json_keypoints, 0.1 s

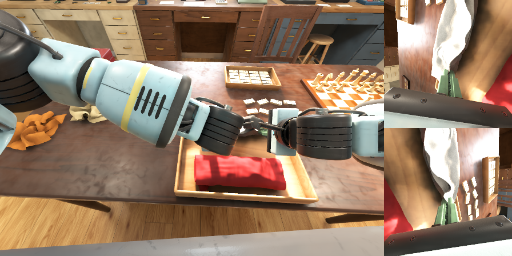R 485 -242 65, 64 -5 -77, 76 -7 64, 2. L 504 -71 65, 64 -6 -77, -76 8 -64, 2. Base. Head -3 52. Camera 224 -4 425, 61 -3 -79, -5 -100 0
{"right": {"points": [408.1, -235.9, 157.2, 476.4, -240.9, 58.0, 493.4, -242.5, 72.2]}, "left": {"points": [427.6, -63.3, 157.2, 495.6, -69.8, 58.0, 512.6, -71.6, 72.2]}, "base": [0.0, 0.0, 0.000], "head": [-0.052, 0.908]}

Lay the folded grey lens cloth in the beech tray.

{"right": {"points": [405.4, -235.7, 154.2, 472.9, -240.7, 54.5, 488.9, -242.2, 67.6]}, "left": {"points": [422.0, -62.5, 153.2, 490.3, -69.1, 54.2, 506.3, -70.8, 67.6]}}
